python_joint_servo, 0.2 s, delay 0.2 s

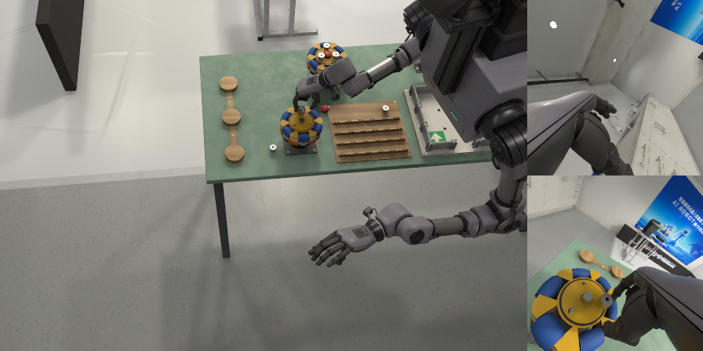R joints -37 22 122 -10 -57 51, 288 -392 953, 0 0 -100, 87 -49 0, 18, tips 15 25 124, 23 74 126, 5 43 74, -11 41 66, -27 38 59. L joints -18 8 125 159 25 -167, 485 216 1096, 72 25 -65, -69 13 -71, 96, tips 15 12 123, 26 -105 124, 5 -106 125, -16 -106 122, -40 -102 103. Torso joints 632. Base. Camera 876 718 2556, -19 -48 -86, -94 35 1
right.servo_j([-0.641, 0.391, 2.133, -0.172, -0.997, 0.884])
right.gripper.move(0.018)
right.move_thumb(0.015, 0.025, 0.124)
right.move_index(0.023, 0.074, 0.126)
right.move_middle(0.005, 0.043, 0.074)
right.move_ring(-0.011, 0.041, 0.066)
right.move_little(-0.027, 0.038, 0.059)
left.servo_j([-0.315, 0.142, 2.184, 2.766, 0.435, -2.916])
left.gripper.move(0.096)
left.move_thumb(0.015, 0.012, 0.123)
left.move_index(0.026, -0.105, 0.124)
left.move_middle(0.005, -0.106, 0.125)
left.move_ring(-0.016, -0.106, 0.122)
left.move_little(-0.040, -0.102, 0.103)
torso.move(0.632)
base.move(0.000, 0.000, 0.000)

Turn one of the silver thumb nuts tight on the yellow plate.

right.servo_j([-0.622, 0.418, 2.115, -0.149, -0.998, 0.893])
right.gripper.move(0.013)
right.move_thumb(0.015, 0.026, 0.124)
right.move_index(0.022, 0.061, 0.124)
right.move_middle(0.005, 0.044, 0.073)
right.move_ring(-0.012, 0.040, 0.065)
right.move_little(-0.027, 0.037, 0.058)
left.servo_j([-0.313, 0.142, 2.183, 2.766, 0.436, -2.916])
